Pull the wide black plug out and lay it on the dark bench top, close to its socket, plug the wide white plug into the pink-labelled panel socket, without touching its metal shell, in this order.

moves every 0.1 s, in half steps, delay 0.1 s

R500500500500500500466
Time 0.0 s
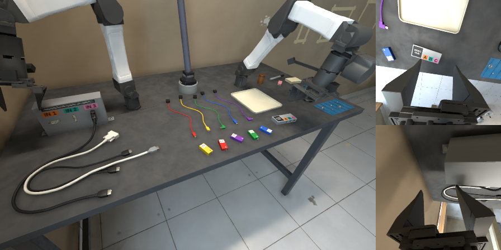C538 R373577364490592463587526543075 L610586406499600501591500541075

R516484504510502502500
R540460509524504505500
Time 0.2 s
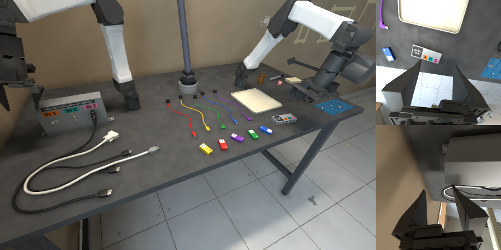C538 R373577364490593463586526543051 L610586406499600501591500541075

R560450512536506507500
R570458514542506509500
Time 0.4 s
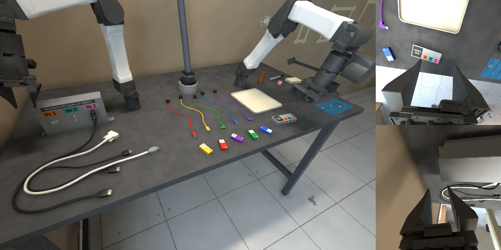C538 R377574365489595472587523544041 L610586406499600501591500541075

R575480518544508509500
R575502518546508509500
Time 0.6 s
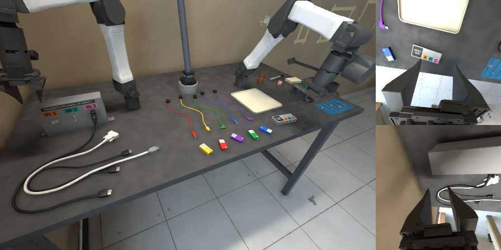C538 R383570366486598484587520545041 L610586406499600501591500542075

R575516516546508509500
R572524514546508511500
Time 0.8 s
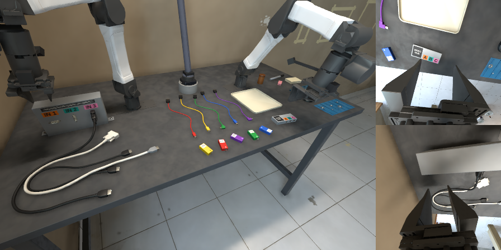C538 R391572368483599502588514545041 L610586406499600501591500541075

R576532514546506511500
R581542518546506511500
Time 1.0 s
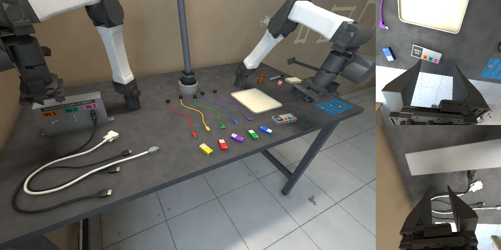C538 R396573369481597512589512545041 L610586406499600501591500541075

R589550517544504513500
R599558519540502515500
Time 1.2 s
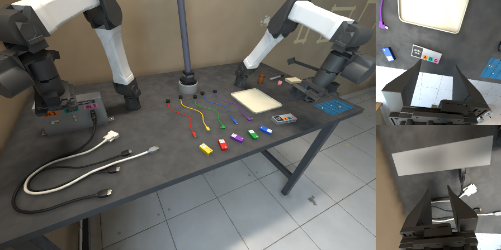C538 R403577370479594525589508545041 L610586406499600501591500541075

R585548515530500513500
R550528512
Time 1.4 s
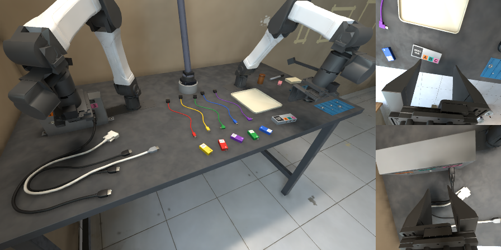C538 R414583372475589538589506545041 L610586406499600501591500541075

hold
hold
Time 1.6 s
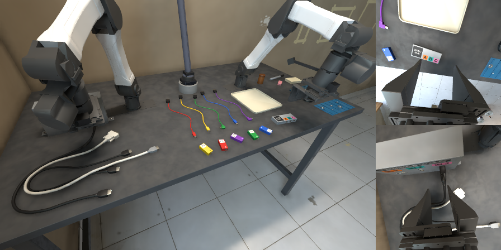C538 R416584372473588539589507545041 L610586406499600501591500541075

R502502506504500502500
hold
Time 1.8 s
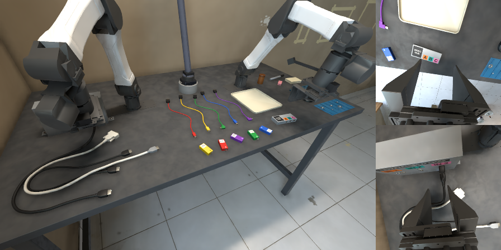C538 R416584372473588539589507545041 L610586406499600501591500541075

R500500504
hold
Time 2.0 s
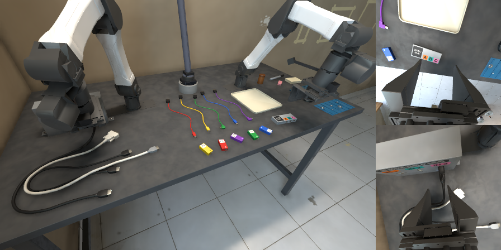C538 R416584372473588540589507545041 L610586406499600501591500541075

R498500502502500502494
R498504512508502506500
R501512526514504512500
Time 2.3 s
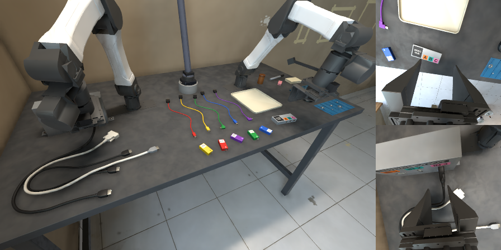C538 R416584372473588540589507545035 L610586406499600501591500542075

R497522538522508513500
R497530542528510511500
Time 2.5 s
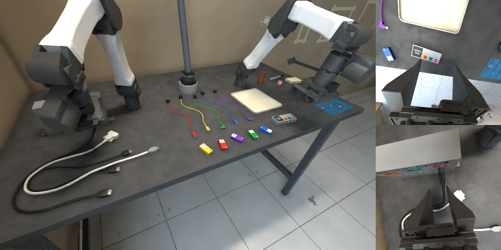C538 R416585374471586543589508544035 L610586406499600501591500541075

R497536536530512509500
R497540528532512505500
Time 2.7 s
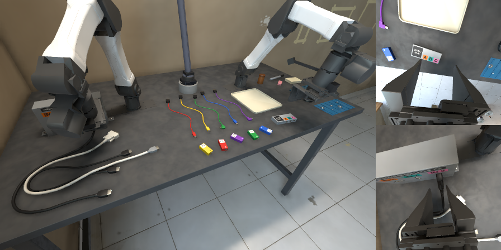C538 R416588377470581550590508542035 L610586406499600501591500541075

R495538524526510501500
R493530524
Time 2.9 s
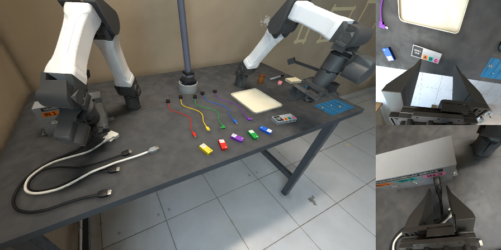C538 R416591380470576558592506539035 L610586406499600501591500541075

R495520520
hold
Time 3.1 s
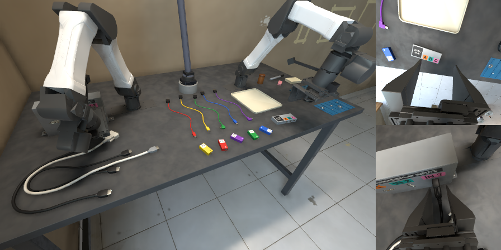C538 R415594382472572563593503538035 L610586406499600501591500541075

hold
R498504502502500502465
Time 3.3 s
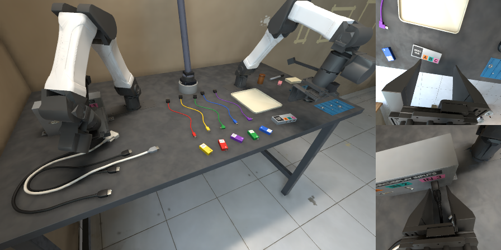C538 R415595383472572564593503537035 L610586406499600501591500541075

hold
hold
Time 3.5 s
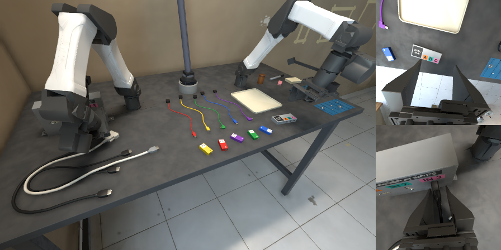C538 R415595383472572564593503538022 L610586406499600501591500541075

hold
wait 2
R506510488494502498504
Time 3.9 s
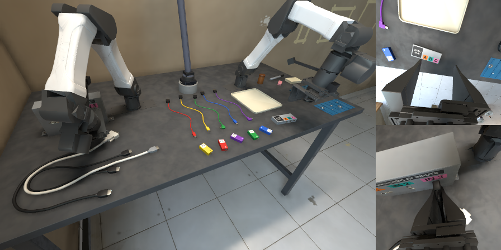C538 R414595383470571563592504538014 L610586406499600501591500541075

R509516472486502498500
R512526450476502497500
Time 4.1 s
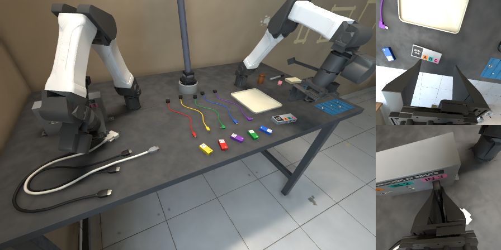C538 R414595383470571563592504539014 L610586406499600501591500541075

R516534427464500497500
R517540409454500497500
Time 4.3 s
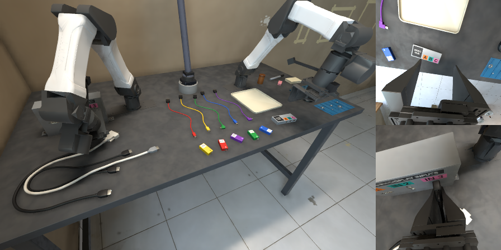C538 R415595382470571564592504539014 L610586406499600501591500541075

R521544395446500498500
R521544385442498496500
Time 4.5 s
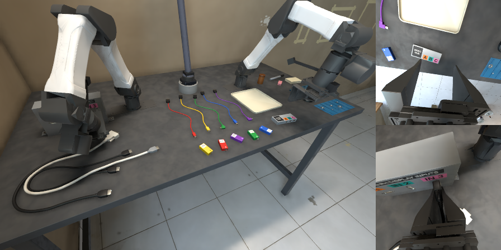C538 R415595382471572563592504538014 L610586406499600501591500541075

R522546381440496496500
R517546395446496498500
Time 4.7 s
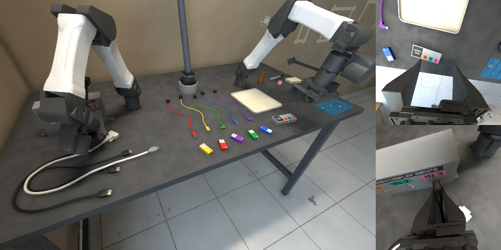C538 R416596378471575559592506538014 L610586406499600501591500542075

R508528446
R500506486494502500500
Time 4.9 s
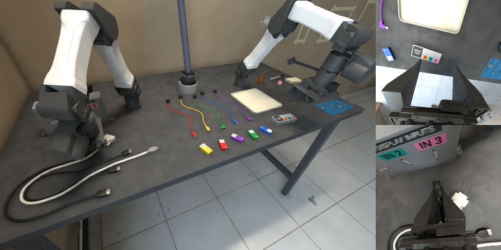C538 R418600368471585544592512538014 L610586406499600501591500541075

R496490512512502500500
R497482528522500499500
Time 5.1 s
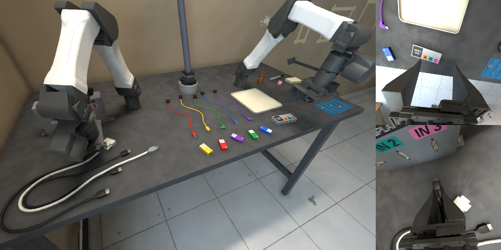C538 R417601367471586542592513537014 L610586406499600501591500541075

R495478538528500501500
R493476542532502501500
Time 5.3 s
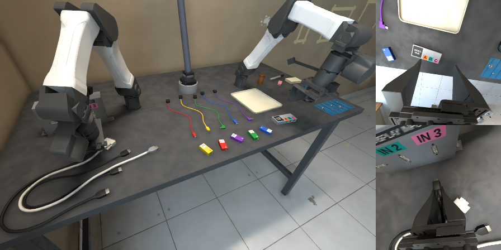C538 R417600369471583547592510537014 L610586406499600501591500542075

R491474540532502501500
R493480530
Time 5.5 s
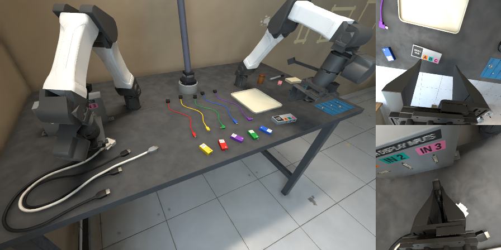C538 R417598372471579554592508538014 L610586406499600501591500541075

R496488516512500502500
hold
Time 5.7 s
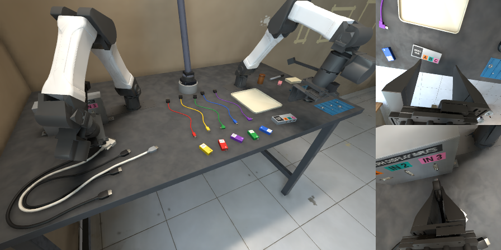C538 R416596375472575560592505538014 L610586406499600501591500541075

hold
hold
